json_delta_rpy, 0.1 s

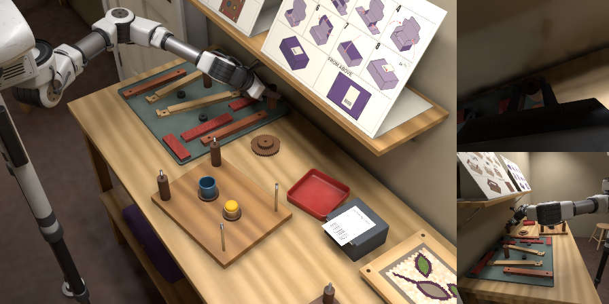R 894 -174 903, 76 -12 -64, -16 -99 0, 29. Base. Camera 49 -1279 2018, 37 61 -70, 83 -55 -4

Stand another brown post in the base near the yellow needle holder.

{"arm": {"position": {"x": -15.6, "y": -14.5, "z": 4.6}, "rotation": {"roll": 0.0, "pitch": 0.0, "yaw": -2.5}, "grip": 0.20}}
